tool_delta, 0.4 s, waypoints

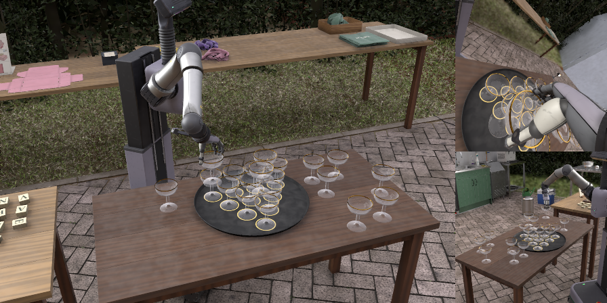R -87 795 1414, -1 100 0, 60 0 80, 80, tips 12 -11 103, 18 82 106, 3 83 105, -11 82 102. Base. Camera 1055, -1 48 88, 100 3 0

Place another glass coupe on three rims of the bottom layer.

R445587496499499463486t499530503i499485502m500491500r500496500 B500500500
